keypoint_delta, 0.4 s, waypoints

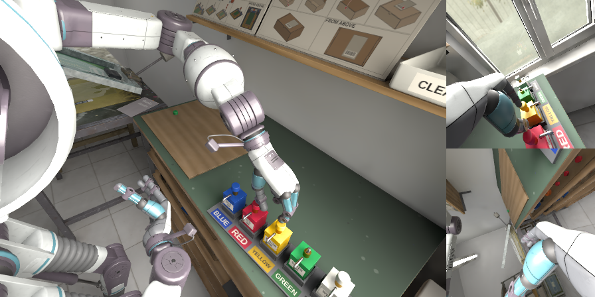R -231 490 433, -70 -49 51, 10 64 76, 119, tips 21 -14 152, 30 130 154, 6 130 154. L 135 477 347, 9 99 -9, -71 12 70, 18, tips 21 -32 154, 23 -86 154, 9 -54 93. Base. Camera 1395, 2 63 78, 100 -3 0

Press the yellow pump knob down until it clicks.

R502500500500500501499500501t500500500i500500500m500500500 L501521500498500503492503509t500500500i500502501m500500500 B500500500
